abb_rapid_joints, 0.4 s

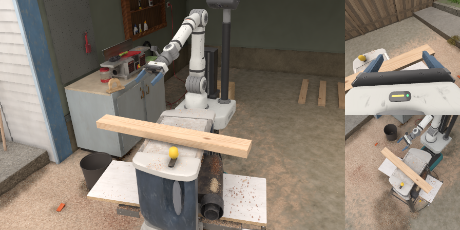R joints 3 -12 126 102 -12 89, 557 -75 1309, 86 -25 -43, -32 -94 -9, 110. Torso joints 551. Camera 1772 660 1824, -80 -39 -45, -42 91 -5
MoveAbsJ [3.4,-12.4,126.1,102.4,-11.9,88.6], vmax, fine, tool0;
g_MoveTo 110.0;
Set_torso [551.1];

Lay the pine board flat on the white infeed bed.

MoveAbsJ [-11.2,-1.8,116.5,109.9,-39.8,98.5], vmax, fine, tool0;
